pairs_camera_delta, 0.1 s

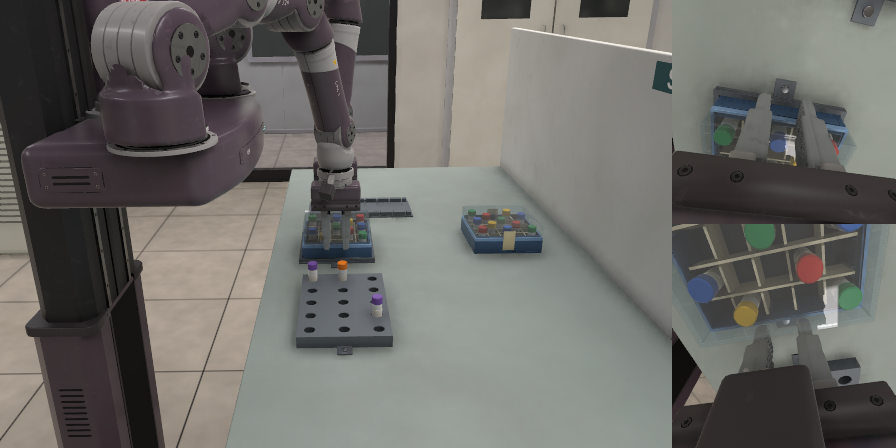R 0 36 1198, 1 94 34, 100 -1 0, 27. L 0 -29 1355, 2 93 37, 100 -2 0, 27. Base. Camera 510, -1 -93 -35

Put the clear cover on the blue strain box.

R: position x=+1 y=-3 z=+9 rotation rx=+1.0 ry=-0.5 rz=-0.5 grip=+10 | L: position x=-3 y=+3 z=-7 rotation rx=-1.3 ry=-0.8 rz=+0.3 grip=-1 | base forward=+0 left=+0 turn_left=+0.0
